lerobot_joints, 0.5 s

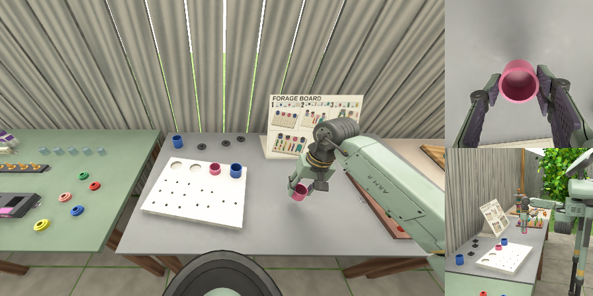R joints 101 94 -77 120 -80 99 -150, 535 -269 88, 0 0 -100, 18 98 0, 48. Torso joints 619. Base. Head 0 42. Camera 239 0 555, 74 0 -67, 0 -100 0
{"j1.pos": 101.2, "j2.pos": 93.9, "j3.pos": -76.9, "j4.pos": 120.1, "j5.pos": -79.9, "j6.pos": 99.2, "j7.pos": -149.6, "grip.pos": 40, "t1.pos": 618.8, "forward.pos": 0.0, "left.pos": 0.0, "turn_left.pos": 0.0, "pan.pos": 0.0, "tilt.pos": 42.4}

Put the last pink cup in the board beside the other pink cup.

{"j1.pos": 88.7, "j2.pos": 100.1, "j3.pos": -73.6, "j4.pos": 122.3, "j5.pos": -72.4, "j6.pos": 98.1, "j7.pos": -133.4, "grip.pos": 32, "t1.pos": 617.1, "forward.pos": 0.0, "left.pos": 0.0, "turn_left.pos": 0.0, "pan.pos": 0.1, "tilt.pos": 42.4}
